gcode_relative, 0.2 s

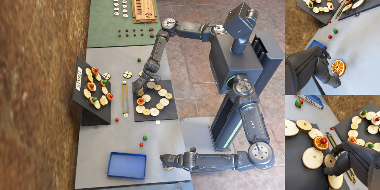R 536 -60 42, 0 0 -100, 86 50 0, 40, tips 13 12 104, 21 64 105, 5 65 106, -9 36 47, -19 36 43. L 417 406 26, -1 0 -100, -87 50 1, 30, tips 13 -11 91, 13 -69 92, 5 -37 63, -9 -34 55, -18 -33 50. Base. Camera 598 868 1259, -5 -60 -80, -100 7 1

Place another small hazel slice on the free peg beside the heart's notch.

T1 G91 G1 X-0.2 Y0.0 Z-1.3 A0.0 B0.0 C0.0 S25.3
T2 G91 G1 X-0.1 Y0.0 Z-2.6 A0.0 B0.0 C0.0 S29.9
T2 M100 (thumb) 0.1 0.9 -0.7
